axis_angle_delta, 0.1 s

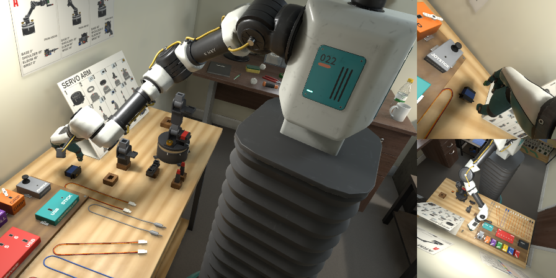R 164 -663 84, -32 -8 -94, 23 -97 0, 34, tips 15 13 124, 15 81 126, 6 43 74, -10 40 66, -21 40 59. Base. Camera 690 46 758, -76 -34 -55, -50 85 17

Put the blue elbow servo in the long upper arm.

position: 0.0 -0.1 0.3; rotation: -0.16 -0.31 -0.94 9.1; gripper: 3.4; thumb: 0.0 0.0 0.0; index: 0.0 0.0 0.0; middle: 0.1 0.0 0.0; ring: 0.0 0.0 -0.1; little: 0.1 0.0 -0.1
base: 0.0 0.0 0.0
